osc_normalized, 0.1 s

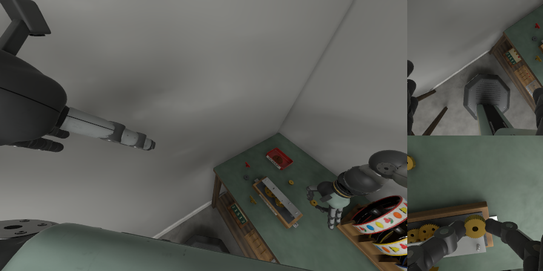R 379 -430 130, 1 1 -100, -83 -55 -1, 18, tips 0 -19 144, 23 85 143, 0 17 146, -23 87 141. L 244 194 593, 42 0 -91, 0 -100 0, 126, tips 0 76 145, 23 -74 147, 0 -74 147, -23 -74 147. Base. Camera 130 11 752, 66 10 -74, 15 -99 0

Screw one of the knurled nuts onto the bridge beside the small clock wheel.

[-0.042, 0.060, -0.003, -0.001, 0.000, 0.313, 0.95, 0.000, 0.000, 0.000, 0.000, 0.000, 0.000, 0.000, 0.000, 0.000, 0.000, 0.000, 0.000, 0.000, 0.000, 0.000, 0.000, 0.000, 0.000, -1.00, 0.000, 0.000, 0.000, 0.000, 0.000, 0.000, 0.000, 0.000, 0.000, 0.000, 0.000, 0.000, 0.000, 0.000, 0.000]
